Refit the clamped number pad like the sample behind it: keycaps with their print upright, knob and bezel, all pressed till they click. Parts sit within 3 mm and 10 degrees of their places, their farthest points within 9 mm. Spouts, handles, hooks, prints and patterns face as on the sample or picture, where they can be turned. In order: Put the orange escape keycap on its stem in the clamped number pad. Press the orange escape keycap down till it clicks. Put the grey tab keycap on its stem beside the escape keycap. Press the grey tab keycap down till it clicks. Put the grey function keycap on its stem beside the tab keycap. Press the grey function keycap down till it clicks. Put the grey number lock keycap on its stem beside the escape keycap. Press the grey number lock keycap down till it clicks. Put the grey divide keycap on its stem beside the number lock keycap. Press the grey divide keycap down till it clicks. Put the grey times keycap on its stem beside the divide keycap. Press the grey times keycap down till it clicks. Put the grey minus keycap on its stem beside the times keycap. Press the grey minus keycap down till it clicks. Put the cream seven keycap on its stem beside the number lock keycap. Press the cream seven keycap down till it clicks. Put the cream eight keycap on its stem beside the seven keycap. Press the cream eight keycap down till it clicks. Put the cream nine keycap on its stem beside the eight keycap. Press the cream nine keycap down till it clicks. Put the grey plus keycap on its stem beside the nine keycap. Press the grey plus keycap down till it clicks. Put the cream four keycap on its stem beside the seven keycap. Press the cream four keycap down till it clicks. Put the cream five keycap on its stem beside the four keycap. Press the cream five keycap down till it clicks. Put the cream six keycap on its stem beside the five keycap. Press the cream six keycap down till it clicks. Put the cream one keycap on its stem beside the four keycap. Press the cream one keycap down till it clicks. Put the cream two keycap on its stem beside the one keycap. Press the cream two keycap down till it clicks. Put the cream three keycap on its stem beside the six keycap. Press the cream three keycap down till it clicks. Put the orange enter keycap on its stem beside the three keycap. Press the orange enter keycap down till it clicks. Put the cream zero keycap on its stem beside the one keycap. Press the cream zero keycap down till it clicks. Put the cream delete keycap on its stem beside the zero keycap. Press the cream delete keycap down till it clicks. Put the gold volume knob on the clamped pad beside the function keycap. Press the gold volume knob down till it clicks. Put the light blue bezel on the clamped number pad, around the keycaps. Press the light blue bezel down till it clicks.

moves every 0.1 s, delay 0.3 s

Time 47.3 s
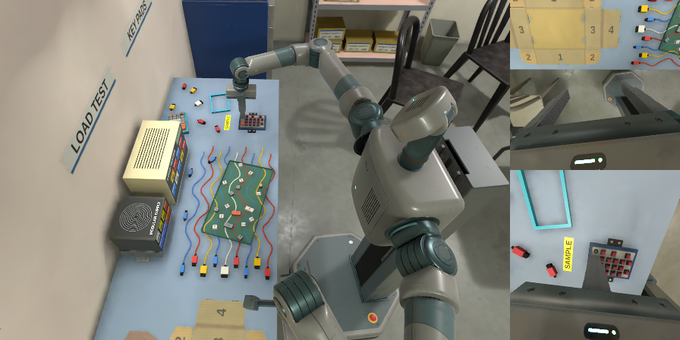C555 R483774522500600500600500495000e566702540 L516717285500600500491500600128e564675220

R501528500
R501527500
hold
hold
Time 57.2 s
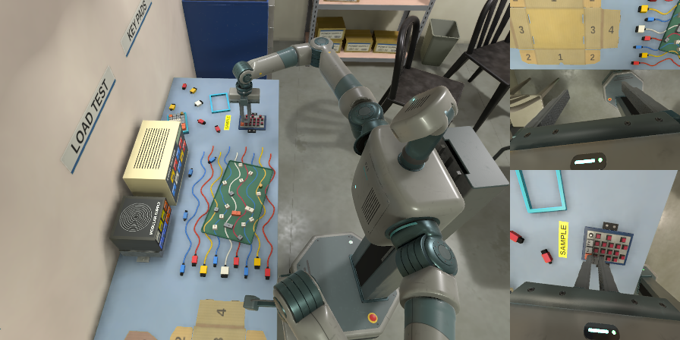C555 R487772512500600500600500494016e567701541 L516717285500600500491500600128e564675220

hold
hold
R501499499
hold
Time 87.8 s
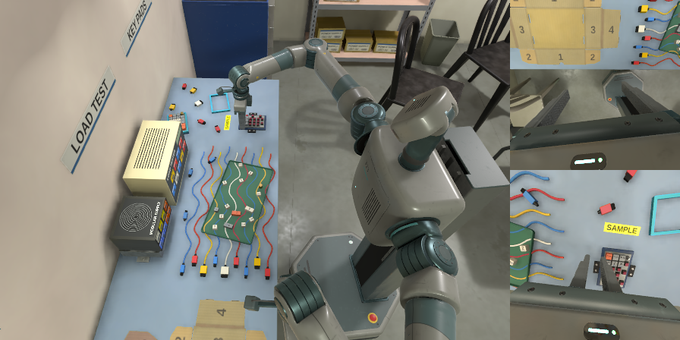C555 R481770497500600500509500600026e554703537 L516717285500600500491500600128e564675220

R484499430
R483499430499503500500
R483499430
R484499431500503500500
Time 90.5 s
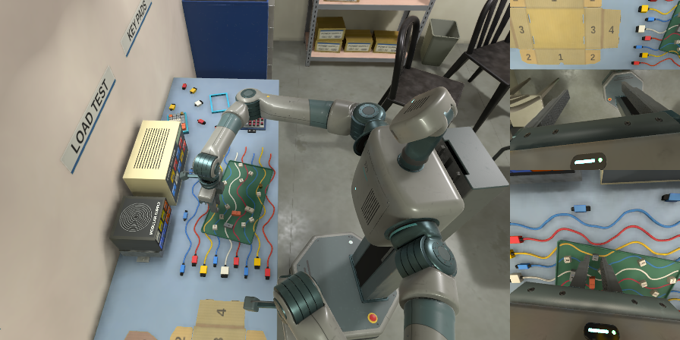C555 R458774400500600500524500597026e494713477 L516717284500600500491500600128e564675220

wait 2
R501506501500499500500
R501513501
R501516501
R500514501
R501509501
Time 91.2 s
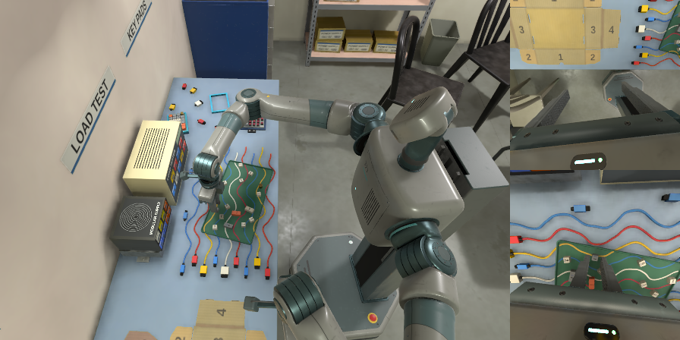C555 R458776400500600500523500597026e494714477 L516717284500600500491500600128e564675220

R501504501
hold
R501499501500500500487
hold
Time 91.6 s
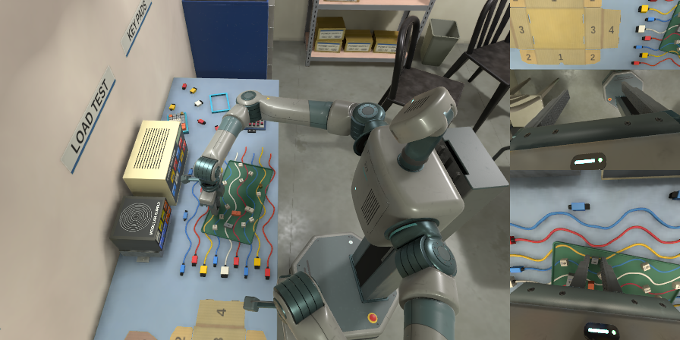C555 R458780400500600500523500597026e494716477 L516717284500600500491500600128e564675220

hold
hold
hold
hold
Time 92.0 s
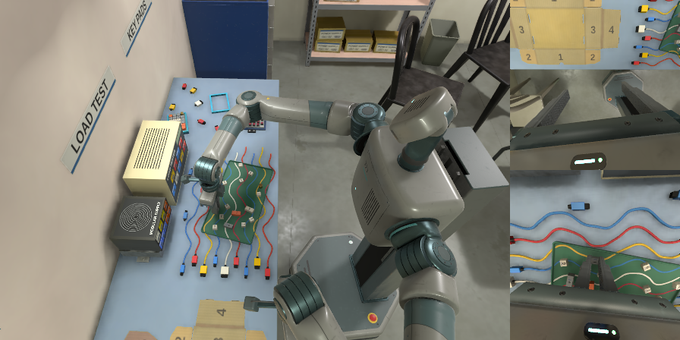C555 R458780400500600500523500597016e494716477 L516717284500600500491500600128e564675220

R501491501500503500500
R502483503500507500500
R504474514500514500500
R508473529500519500500
R512478546500523500500
R515487559500524500500
R517494567500525500500
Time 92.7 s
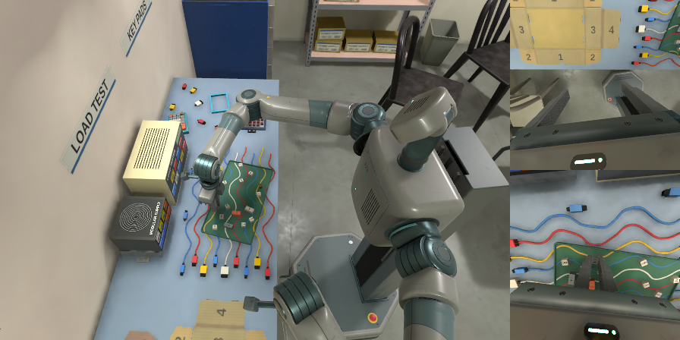C555 R459776401500600500530500596016e494714478 L516717284500600500491500600128e564675220

R518498570500525500500
R518499570500525500500
R519500569500525499500
R519500569500524499500
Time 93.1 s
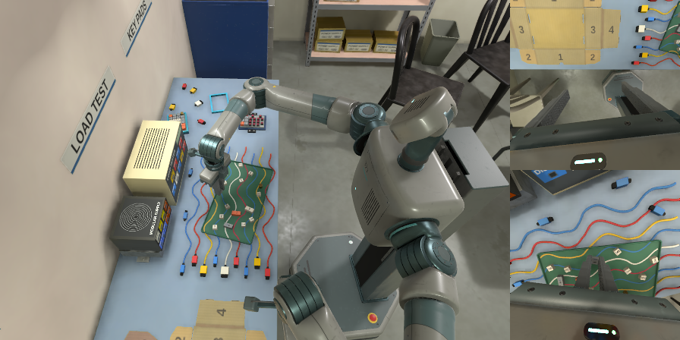C555 R463770421500600500557500582016e505711498 L516717284500600500491500600128e564675220

R518499569500524499500
R518499570501525500500e547490541
R518499569501525500500
R518499569501525500500
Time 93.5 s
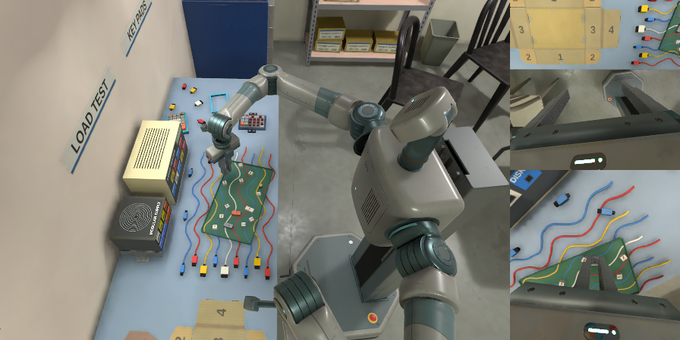C555 R468770442500600499576500565016e516711511 L516717284500600500491500600128e564675220

R518499569500524500500
R518499569500524500500
R519499569500525500500
R518499569501525500500
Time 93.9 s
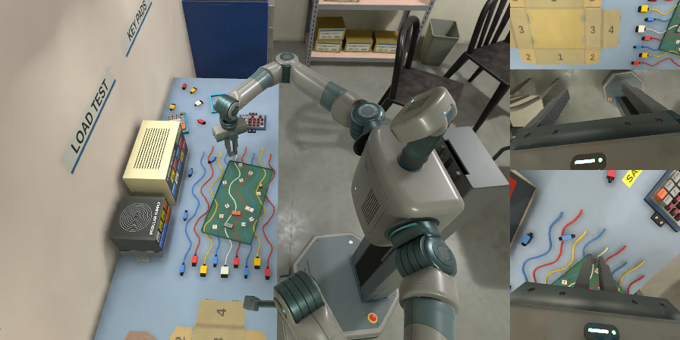C555 R474770468500600500593500537016e537707528 L516717285500600500491500600128e564675220

R518499569501525500500
R518499569501524500500
R518499568500524500500
R517499566500525500500
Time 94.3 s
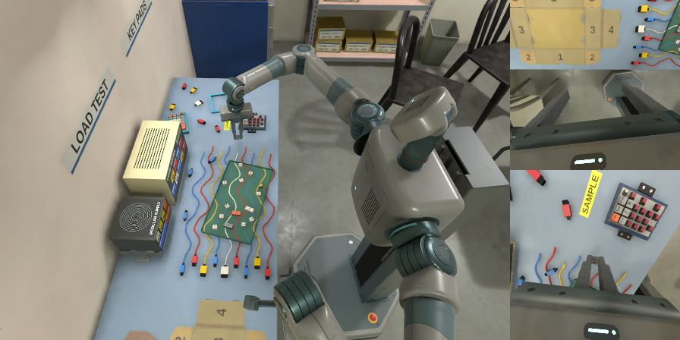C555 R479770491500600500600500509016e554704537 L516717285500600500491500600128e564675220

R516499561500525500500
R513500549501525500500
R510502536501526500500
R506502520501533500500
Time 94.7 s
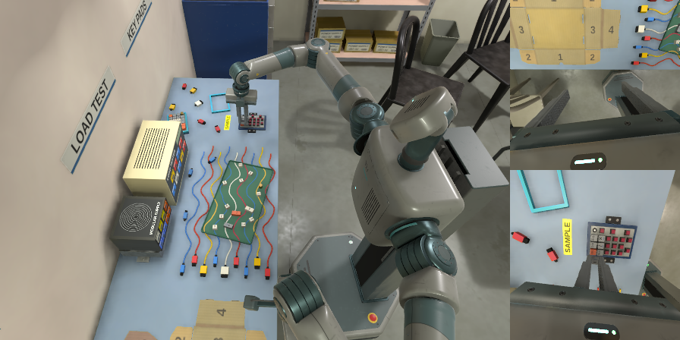C555 R484770512500600499599500484016e564702540 L516717285500600500491500600128e564675220

R504501509501540500500
R502499502501546500500
R501499500500549500500
R501499499500550500500
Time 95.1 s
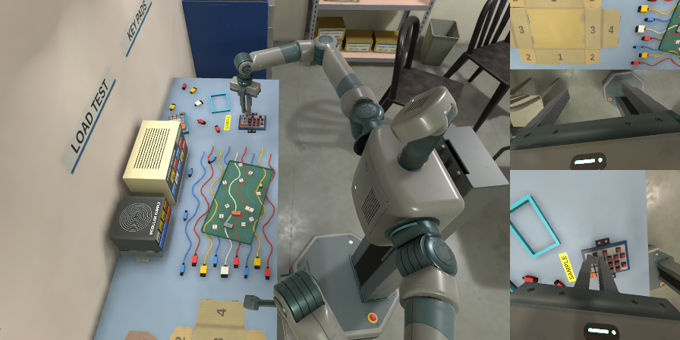C555 R487771526500600500586500448016e571700542 L516717285500600500491500600128e564675220

R501499499500550500500
R501499499500550500500
R501498499500547500500
R501499499500534500500
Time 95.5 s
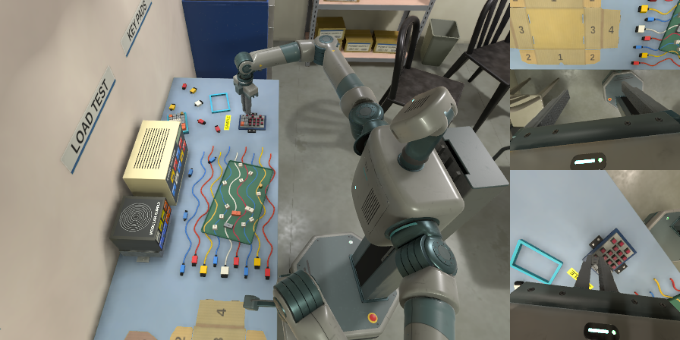C555 R487771527500600500551500414016e571700542 L516717285500600500491500600128e564675220

hold
hold
hold
hold
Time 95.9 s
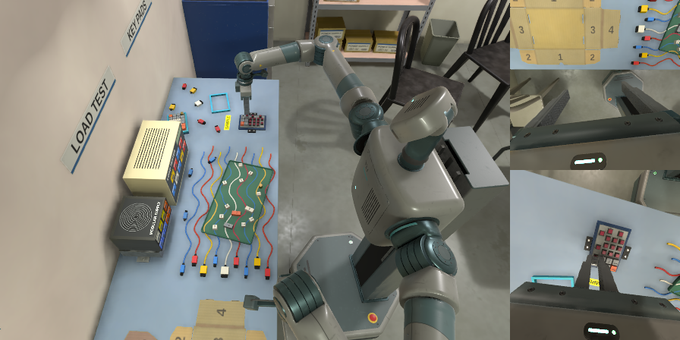C555 R487771526500600500500500400016e571700542 L516717285500600500491500600128e564675220

hold
hold
R501498498
hold
R501498498
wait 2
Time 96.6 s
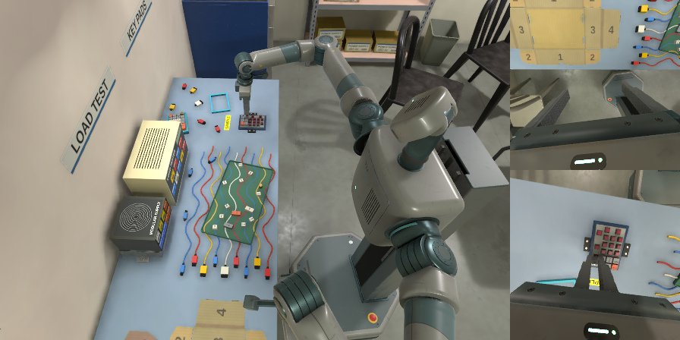C555 R487771526500600500495500400016e571700542 L516717285500600500491500600128e564675220

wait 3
R501504499
R501509499501500501500
R501511499
R501509499500500501510
R501505499500500500504
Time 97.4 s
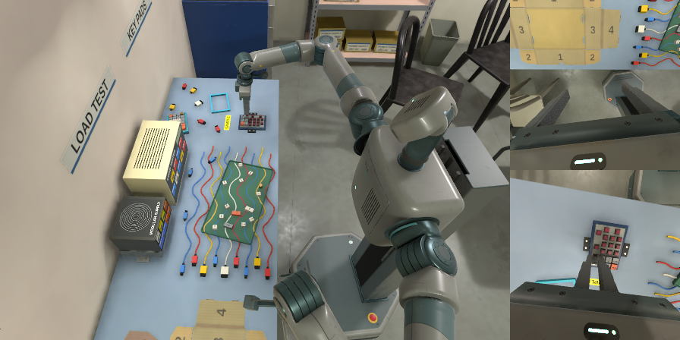C555 R487771526500600500495500400016e571700542 L516717285500600500491500600128e564675220

hold
hold
hold
hold
